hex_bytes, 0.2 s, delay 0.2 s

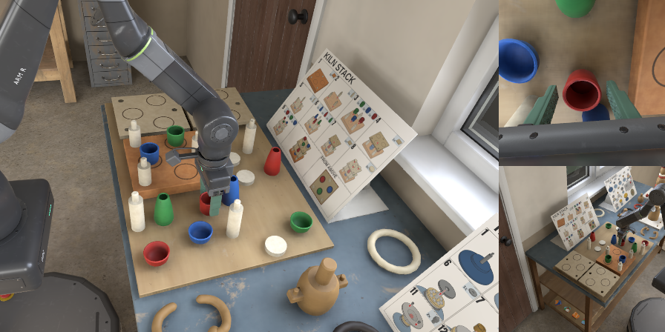R -9 673 626, 0 100 0, -38 0 93, 64. Base. Camera 724, 8 66 75, 99 -13 0

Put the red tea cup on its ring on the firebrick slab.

7FF7F97FC800800800A0E800800800
